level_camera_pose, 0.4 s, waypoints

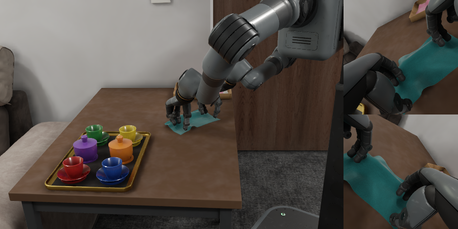R 122 557 1355, -6 100 -2, -71 -3 70, 38, tips 17 20 123, 26 74 125, 6 74 124, -13 40 67. L 10 557 1261, 1 100 5, 53 4 -85, 38, tips 17 -19 123, 26 -74 125, 6 -73 124, -13 -40 67. Base. Camera 584, -2 38 92, 100 4 0
R531639589494600498429497570038t500500500i500500500m500500500r500500500 L503639565501600505553504415038t500500500i500500500m500500500r500500500 B500500500

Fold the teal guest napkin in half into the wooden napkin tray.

R530642589494600499429496570038r500500501 L503641565501600505553504415038i500500499
